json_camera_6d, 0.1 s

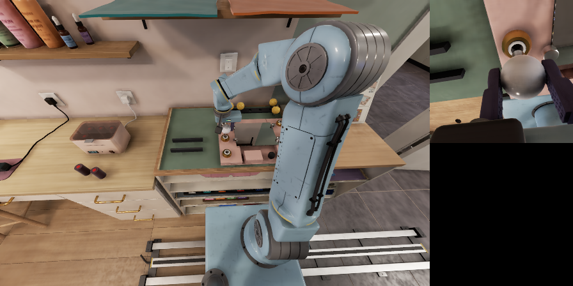R 29 -65 649, -1 62 79, 100 -3 4, 41. Base. Camera 576, 0 -62 -79
{"arm": {"position": [0.029, -0.065, 0.649], "rotation": [-0.050, -0.787, 0.615, 0.999, -0.035, 0.036], "gripper": 0.041}, "base": [0.000, 0.000, 0.000]}

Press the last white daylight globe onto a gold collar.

{"arm": {"position": [0.029, -0.063, 0.648], "rotation": [-0.043, -0.784, 0.619, 0.999, -0.030, 0.032], "gripper": 0.031}, "base": [0.000, 0.000, 0.000]}
